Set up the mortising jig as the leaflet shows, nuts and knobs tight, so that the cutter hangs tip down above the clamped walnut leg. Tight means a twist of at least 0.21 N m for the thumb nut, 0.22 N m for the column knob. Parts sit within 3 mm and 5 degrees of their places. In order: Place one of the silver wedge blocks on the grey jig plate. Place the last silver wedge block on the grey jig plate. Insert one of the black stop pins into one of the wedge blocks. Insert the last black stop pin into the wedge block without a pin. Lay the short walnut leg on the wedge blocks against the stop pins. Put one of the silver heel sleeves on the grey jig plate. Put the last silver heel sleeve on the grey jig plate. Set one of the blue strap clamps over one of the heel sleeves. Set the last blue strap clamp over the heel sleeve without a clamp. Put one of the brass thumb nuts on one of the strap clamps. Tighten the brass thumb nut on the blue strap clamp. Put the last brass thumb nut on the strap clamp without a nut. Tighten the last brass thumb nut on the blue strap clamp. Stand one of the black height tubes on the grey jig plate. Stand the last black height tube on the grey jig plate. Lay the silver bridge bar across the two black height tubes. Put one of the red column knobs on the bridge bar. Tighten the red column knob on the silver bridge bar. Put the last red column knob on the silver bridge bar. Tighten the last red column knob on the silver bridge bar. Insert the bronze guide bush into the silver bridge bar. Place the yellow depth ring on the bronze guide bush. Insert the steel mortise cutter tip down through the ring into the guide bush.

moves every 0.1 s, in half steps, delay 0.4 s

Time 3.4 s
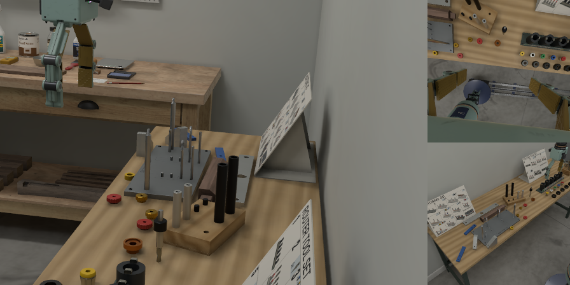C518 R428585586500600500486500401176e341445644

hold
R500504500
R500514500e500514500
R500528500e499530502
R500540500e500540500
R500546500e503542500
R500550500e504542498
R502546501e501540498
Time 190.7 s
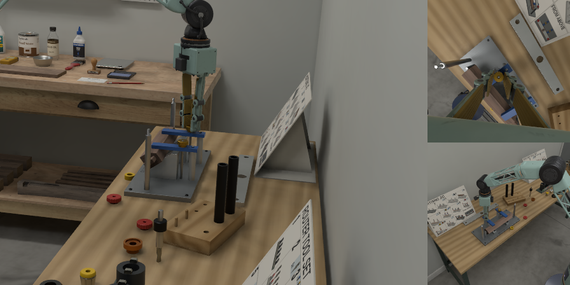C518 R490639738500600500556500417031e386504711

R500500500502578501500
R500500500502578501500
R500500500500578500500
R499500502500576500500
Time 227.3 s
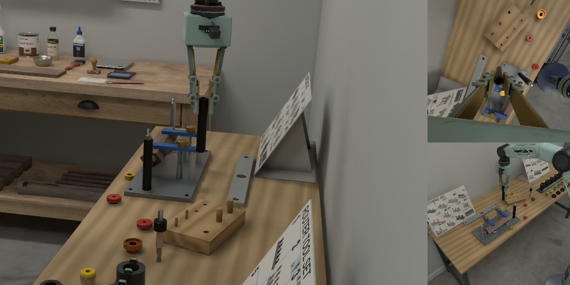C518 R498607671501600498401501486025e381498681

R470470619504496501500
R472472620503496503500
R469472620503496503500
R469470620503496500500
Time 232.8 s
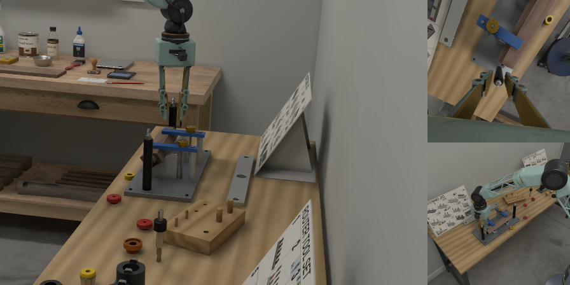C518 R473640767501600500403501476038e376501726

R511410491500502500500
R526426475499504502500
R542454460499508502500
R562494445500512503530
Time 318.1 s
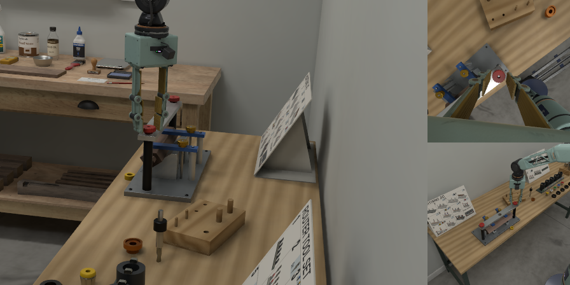C518 R462623676500600500423500436049e357483682

R500500500500422500500
R500500500500422500500
R500500500500422500500
R500500500500422500500
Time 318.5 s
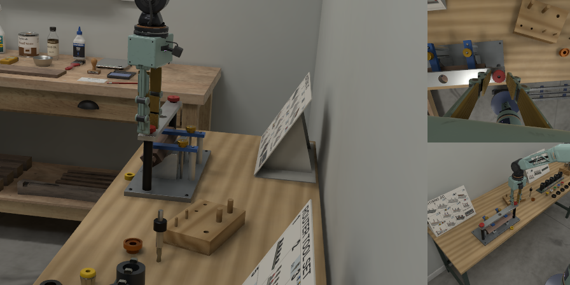C518 R462623676500600500467500406049e357483681

R500500500500422500500
R500500500500424500500
R500500500500424500500
R500500500498422499500
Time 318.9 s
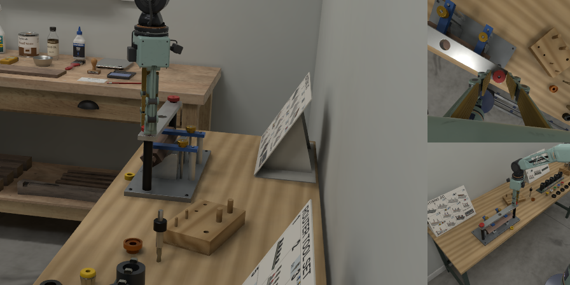C518 R462623676500600500534500406049e357483681

R500500500498422499500
R500500500500422500500
R501500498499422502500
R500500500500422500500
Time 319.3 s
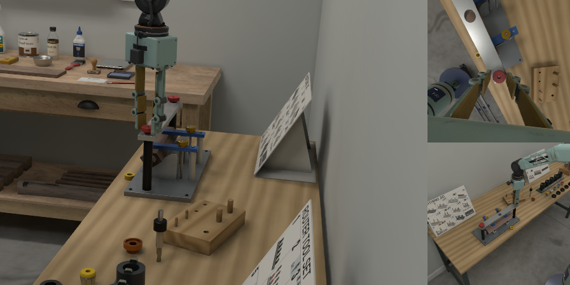C518 R462623676500600500581500441049e358484681

R500500500500422500500
R498500499500422500500
R500500500500424500500
R500498500500424500500
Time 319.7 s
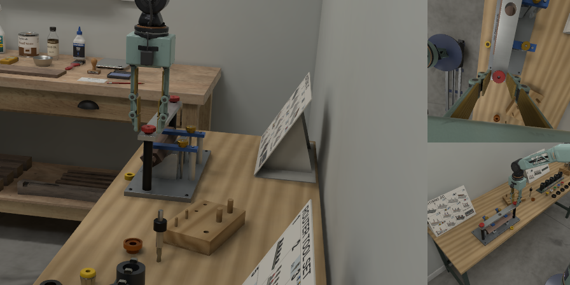C518 R462623675500600500600500498049e358484681

R500500500500422500500
R500500500500422500500
R500500500500432500500
R500500500500446500460
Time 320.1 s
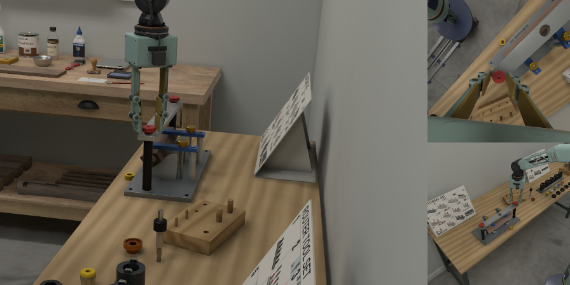C518 R462623676500600500583500556049e357483681

R500500500500468500460
R500500500500490500460
R500500500500500500460
hold
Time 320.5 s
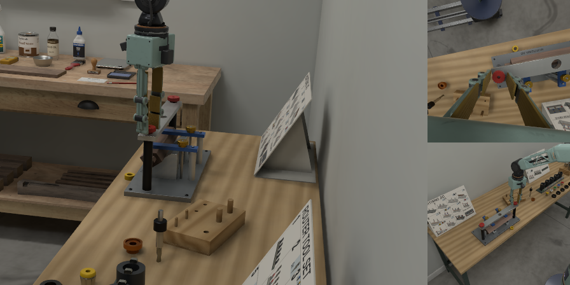C518 R462623676500600500539500592049e357483681

R500500500500514500500
R500500500500534500500
R500500500500554500500
R500500500500570500500
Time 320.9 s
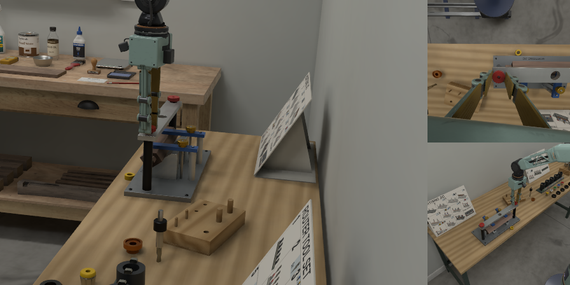C518 R462623675500600500525500597039e357483681

R500500500500576500500
R500500500500578500500
R500500500500578500500
R500500500500578500500
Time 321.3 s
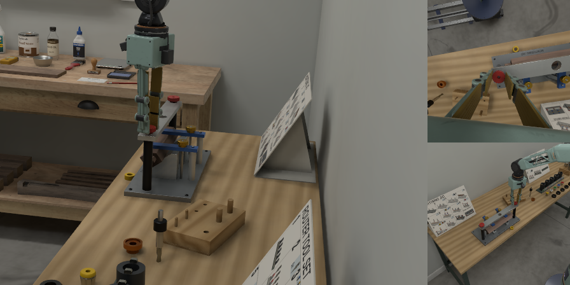C518 R462623676500600500548500588038e357483681

R500500500500578500500
R500500500500578500500
R498500499500578500500
R498500499500578500500
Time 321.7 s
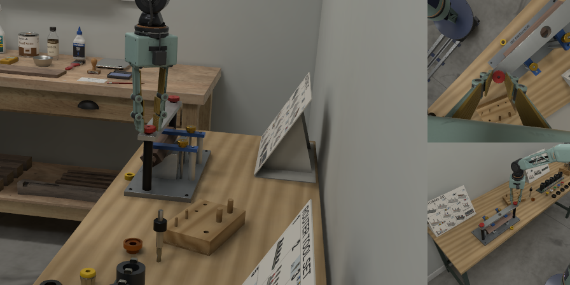C518 R462623676500600500589500545038e357483681

R498500499500578500500
R498500499500578500500
R498500499500578500500
R497500500500576500500
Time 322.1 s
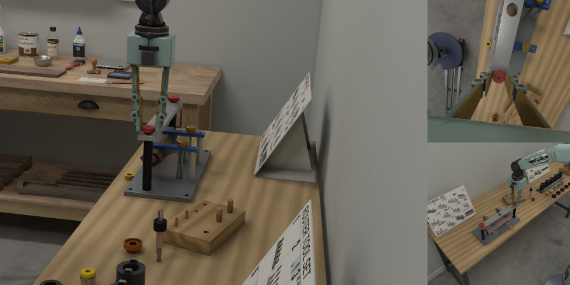C518 R462623676500600500599500486038e358484681

R497500500500578500500
R497500500500578500500
R497500500500578500500
R497500500500578500500
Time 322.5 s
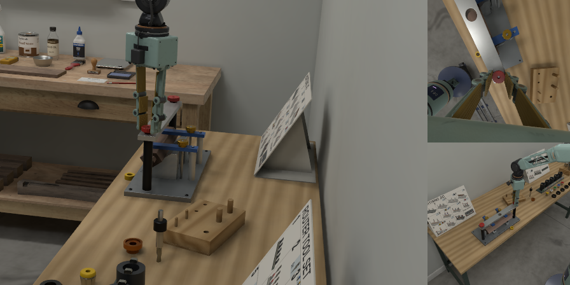C518 R462623676500600500573500432038e358484681

R497500500499578502500
R497500500499578502500
R497500500500578500500
R499500502500578500500
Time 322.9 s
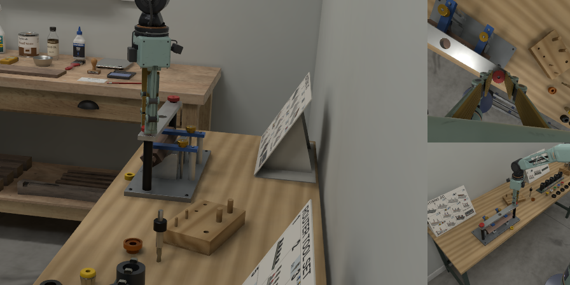C518 R462623675501600500521500402038e357483681

R499500502502578501500
R499500502502576501500
R499500502500578500500
R499500502500578500500
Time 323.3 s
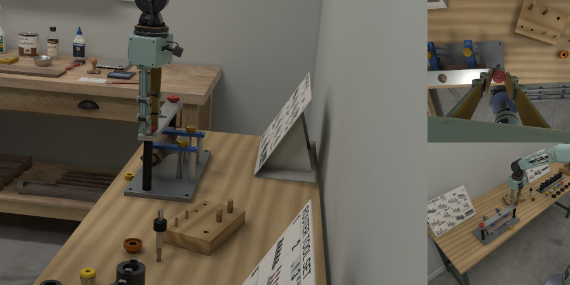C518 R462623675501600499462500408038e357483682

R499500502501578498500
R499500502503578500500
R499500502500578500500
R500500500500578500500
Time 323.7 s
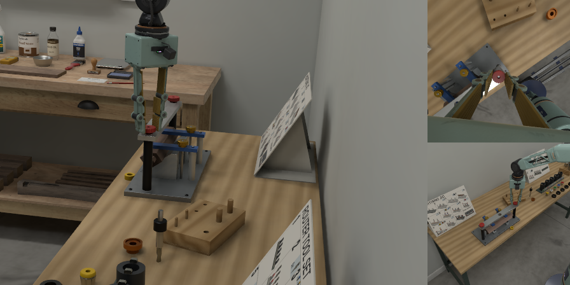C518 R462623675500600500421500439038e358484682

R500500500500578500500
R498500499501578498500
R497500500501576498500
R497500500500578500500
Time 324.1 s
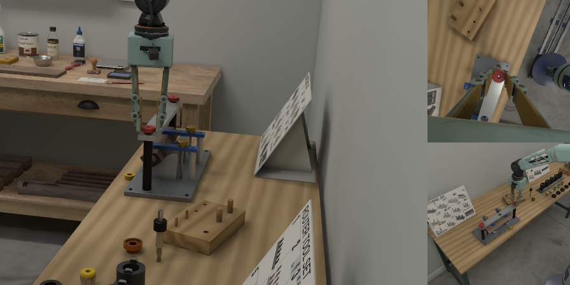C518 R462623676500600500400500496038e358484682

R497500500500578500500
R497500500500578500500
R497500500500572500500
R497500500500560500500
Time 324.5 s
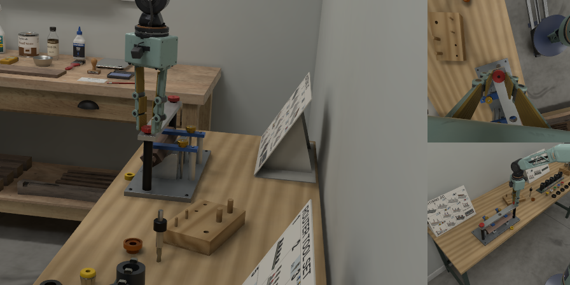C518 R462623676500600500420500560038e358484681

R497500500500542500500
R497500500500520500500
hold
hold
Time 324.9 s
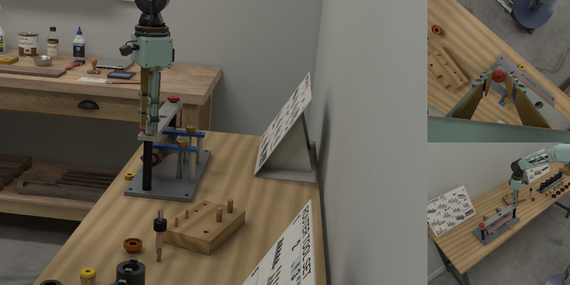C518 R462623675500600500461500592038e358484681

R497500500500500500515
R497500500500500500511
hold
hold
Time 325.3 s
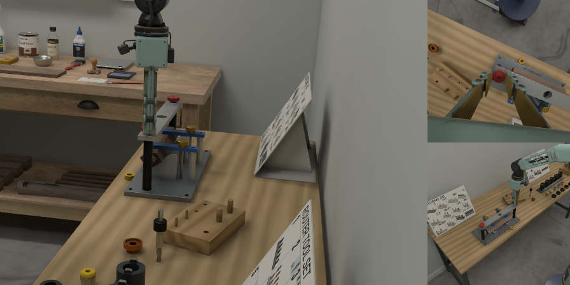C518 R462623675500600500486500599038e357483681

R502500501499492502500
R502500501500474500500
R500500500500454500500
R498500499500436500500
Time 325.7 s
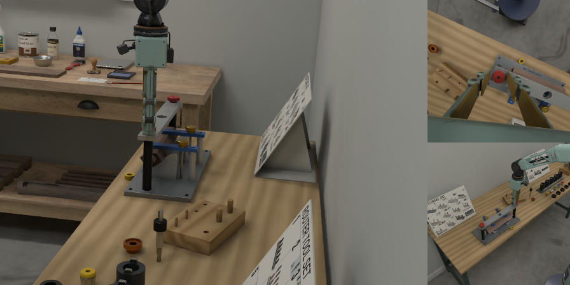C518 R462623675501600500486500599049e357483681

R502500501500424500500
R500500500500422500500
R500500500500422500500
R501500498500422500500
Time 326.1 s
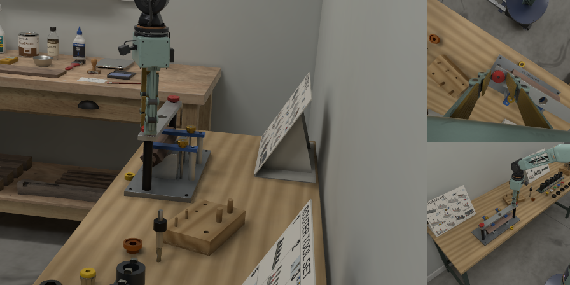C518 R462623676500600500467500595049e357483682

R500500500499422502500
R500500500499422502500
R500500500500422500500
R500500500500422500500
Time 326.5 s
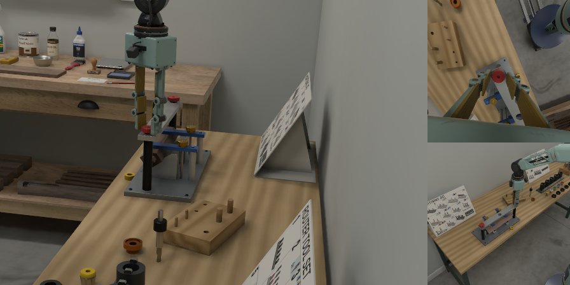C518 R462623676500600500425500566049e357483682

R500500500500424500500
R500500500500424500500
R498500499500422500500
R500500500500422500500
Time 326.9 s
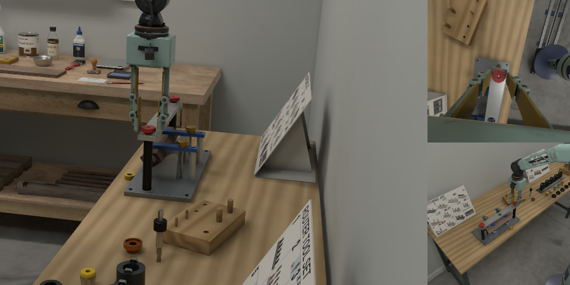C518 R462623676500600500401500511049e358484682

R500500500500422500500
R500500500499422502500
R500500500499424502500
R502500501500422500500
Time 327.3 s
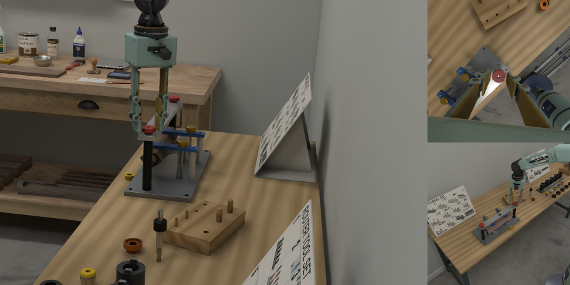C518 R462623676500600500416500446049e357483681

R500500500500422500500
R500500500500424500500
R500500500500424500500
R498500499500422500500
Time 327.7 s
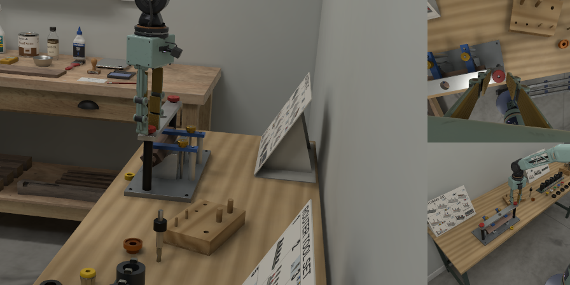C518 R462623676500600500462500408049e358484682

R500500500500422500500
R500500500500422500500
R500500500500422500500
R500500500500422500500
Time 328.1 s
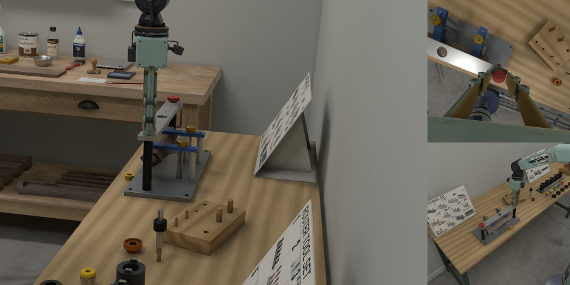C518 R462623676500600500521500402049e358484682

R500500500500422500500
R500500500500422500500
R500500500500424500500
R500500500500424500500
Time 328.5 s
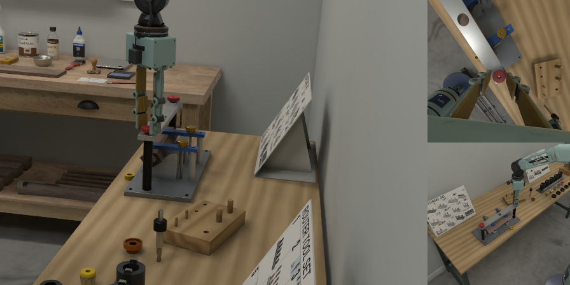C518 R462623676500600500574500432049e357483681

R500500500500422500500
R500500500500422500500
R500500500500422500500
R500500500498422499500
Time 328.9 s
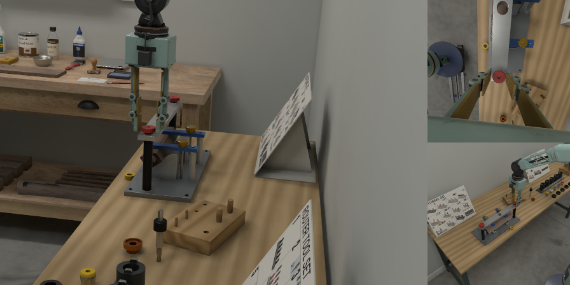C518 R462623676500600500598500479049e358484681

R500500500498424499500
R500498500500424500500
R501500498500424500500
R500502500500434500500
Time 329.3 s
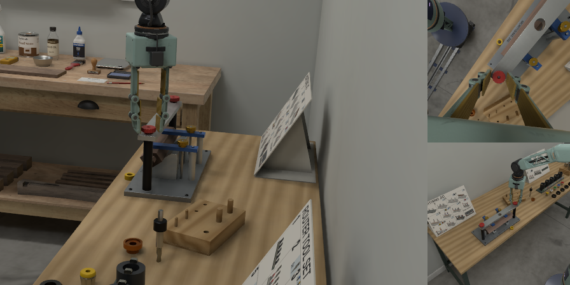C518 R462623676500600500592500538049e358484681

R500500500500450500460
R500500500500472500460
R500500500500492500460
R500500500500500500500
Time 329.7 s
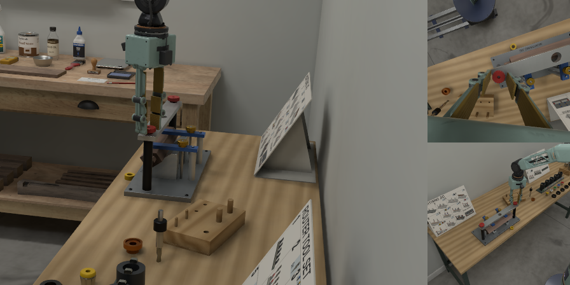C518 R462623675500600500548500588049e357483681

R500500500500500500460
hold
R500500500500502500500
R500500500500518500500
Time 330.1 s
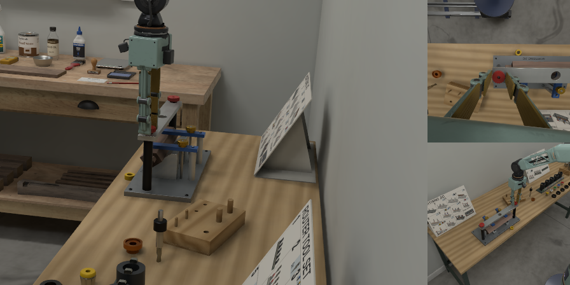C518 R462623676500600500525500597039e357483681

R500500500500538500500
R500500500500558500500
R500500500500572500500
R500500500500576500500
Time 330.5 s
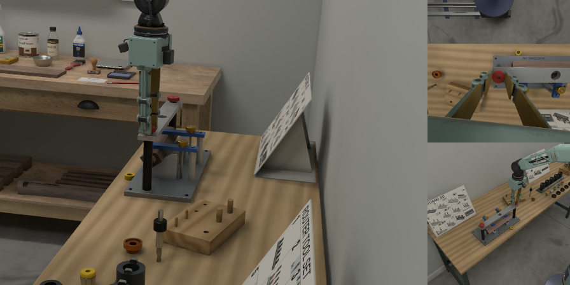C518 R462623675500600500527500596038e357483681

R500500500500578500500
R500500500500578500500
R500500500500578500500
R500500500500578500500
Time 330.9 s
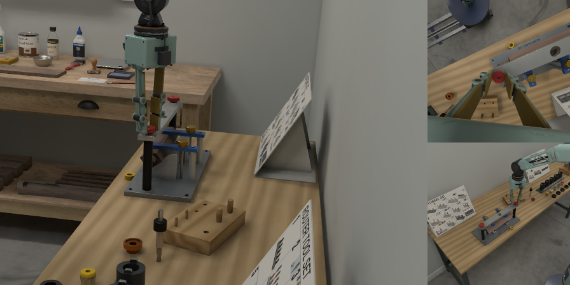C518 R462623676500600500568500573038e357483681

R500500500500578500500
R498500499500578500500
R498500499500578500500
R498500499500576500500
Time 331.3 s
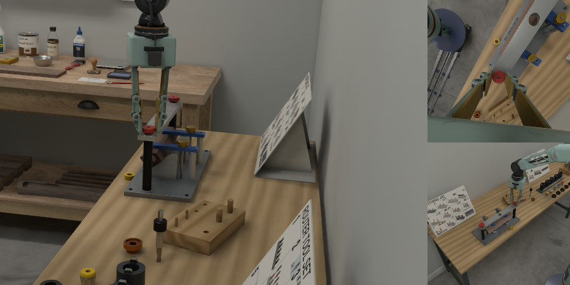C518 R462624676500600500598500521038e358484682

R498500499500576500500
R498500499500578500500
R497500500500578500500
R497500500500578500500
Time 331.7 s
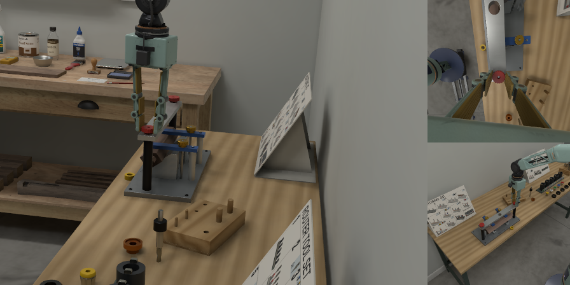C518 R462624676500600500592500461038e358484682

R497500500500578500500
R497500500500578500500
R497500500500578500500
R497500500500578500500
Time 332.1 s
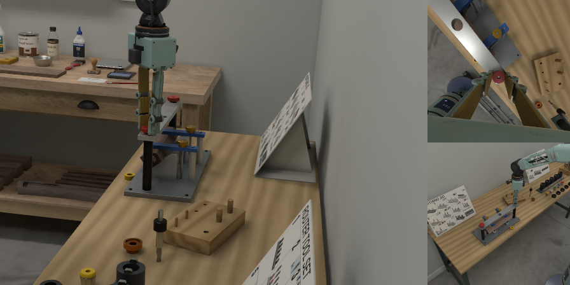C518 R462624676500600500554500416038e358484682

R497500500500578500500
R497500500500578500500
R497500500502578501500
R499500502502578501500
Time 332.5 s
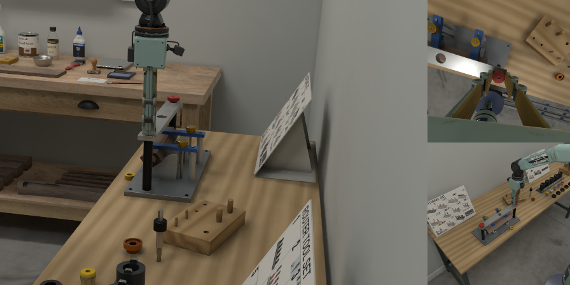C518 R462624675500600500496500400038e358484681

R499500502502578501500
R499500502500578500500
R499500502500578500500
R499500502500578500500
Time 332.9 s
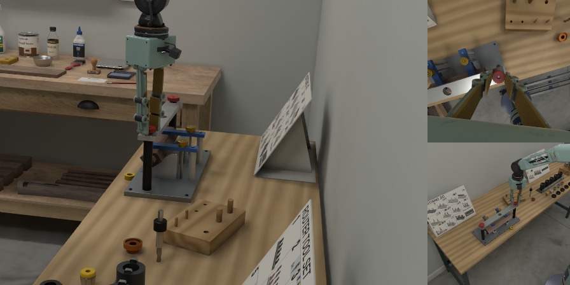C518 R462624675500600500440500420038e357484681

R499500502502578501500
R499500502502578501500
R499500502500578500500
R499500502500576500500
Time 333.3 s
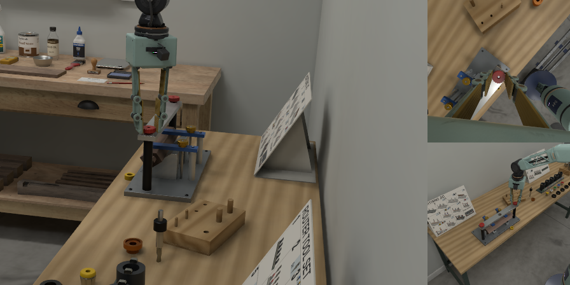C518 R462624675500600499408500462038e358484682

R499500502501576498500
R499500502501578498500
R499500502500578500500
R499500502500578500500
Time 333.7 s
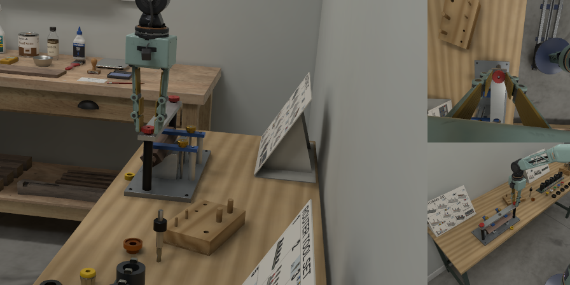C518 R462624675500600499402500522038e358484682

R499500502500578500500
R499500502501570498500
R499500502500558500500
R500500500500538500500
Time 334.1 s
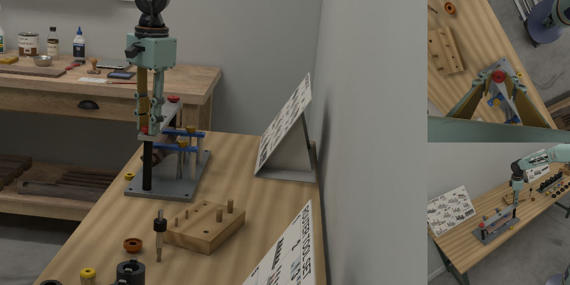C518 R462624675500600499438500578038e358484681

hold
R500500500500502500500
hold
hold
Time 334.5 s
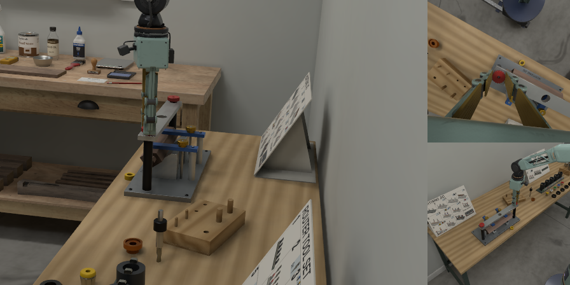C518 R462624675500600500482500598038e358484681

R500500500500500500514
R500500500500500500510
hold
hold
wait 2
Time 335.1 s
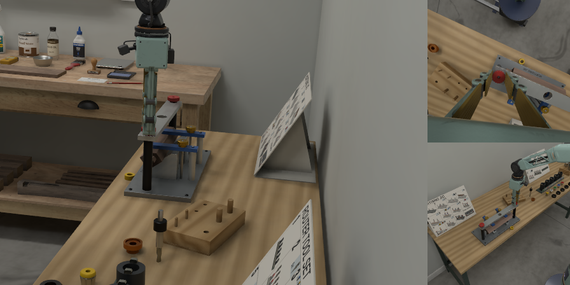C518 R462624675500600500485500599038e358484681

R500500500500490500500
R500500500500472500500
R500498500500452500500
R500498500500434500500
R500500500500422500500
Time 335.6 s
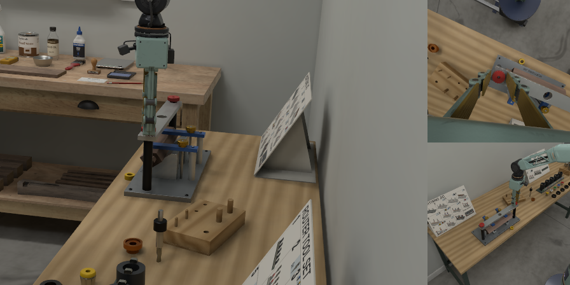C518 R462624675500600500484500599049e358484681

R500502500500420500500
R500500500500420500500
R500500500500420500500
R500500500500420500500
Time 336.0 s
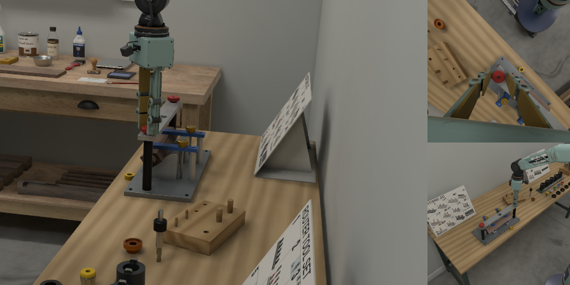C518 R462624675500600500446500584049e358484681

R500500500500420500500
R500500500500420500500
R500500500500420500500
R500500500499420502500
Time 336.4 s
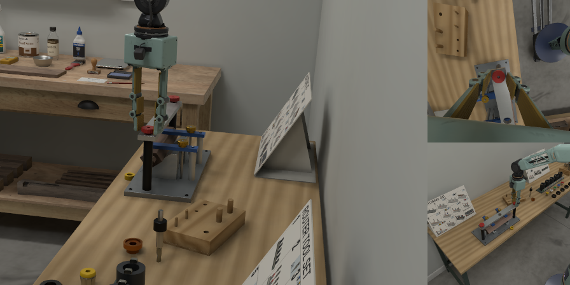C518 R462624675500600500407500536049e358484681

R500500500499420502500
R502500501500420500500
R500500500500420500500
R500500500500420500500
